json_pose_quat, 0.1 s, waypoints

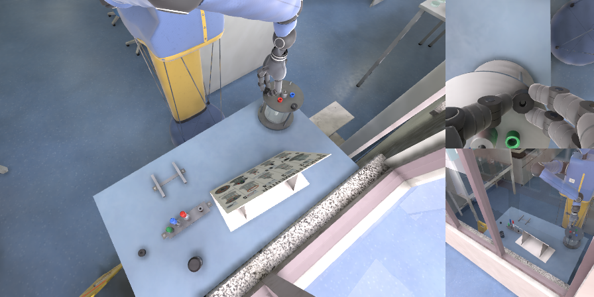R 546 158 194, -1 1 -100, -99 11 1, 16, tips 0 -19 176, 15 20 177, -15 18 178. Base. Camera 962 -373 922, -35 24 -90, 55 83 0
{"arm": {"position": [0.546, 0.158, 0.194], "rotation": [0.002, 0.668, -0.744, -0.006], "gripper": 0.016, "thumb": [0.000, -0.019, 0.176], "index": [0.015, 0.020, 0.177], "middle": [-0.015, 0.018, 0.178]}, "base": [0.000, 0.000, 0.000]}

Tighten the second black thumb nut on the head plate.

{"arm": {"position": [0.546, 0.157, 0.195], "rotation": [0.002, 0.495, -0.869, -0.002], "gripper": 0.001, "thumb": [0.000, -0.001, 0.169], "index": [0.015, 0.008, 0.173], "middle": [-0.015, 0.005, 0.173]}}
